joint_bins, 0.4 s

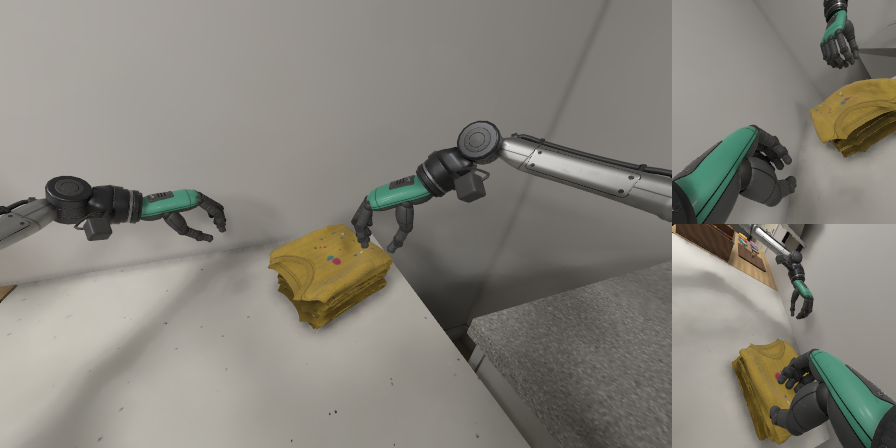R joints 107 50 -88 95 115 -59 -31, 544 -95 995, 3 9 -100, 31 95 9, 32, tips 15 23 124, 21 70 126, 4 71 126, -13 71 122, -28 73 109. L joints 79 61 -65 80 128 -47 -55, 637 244 963, 27 -38 -89, -54 71 -46, 16, tips 15 -31 124, 21 -62 125, 4 -63 125, -13 -63 122, -27 -66 110. Torso joints 202. Base. Head -2 22. Camera 172 -3 1271, 85 -3 -53, -3 -100 1

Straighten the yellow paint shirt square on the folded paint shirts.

127 130 129 130 129 129 127 85 128 128 128 128 128 128 128 128 128 128 128 128 128 128 128 138 130 117 140 106 139 169 66 128 130 128 128 125 128 128 125 128 128 125 128 128 125 128 128 128 128 128 128 128
